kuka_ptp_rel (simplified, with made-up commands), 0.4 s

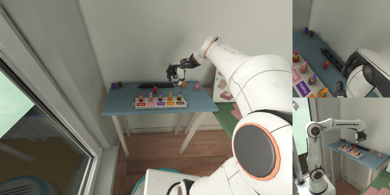R joints 5 -2 98 13 66 -63, 600 76 130, -1 11 -99, 86 50 5, 14, tips 24 42 155, 24 92 157, 9 61 105, -14 57 94, -30 56 84. Torso joints 292. Base. Camera 24 167 515, 73 10 -67, 13 -99 0

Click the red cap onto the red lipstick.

PTP_REL {A1 -1.45, A2 0.64, A3 -1.00, A4 -0.63, A5 -0.55, A6 1.88}
GRIP(13.4)
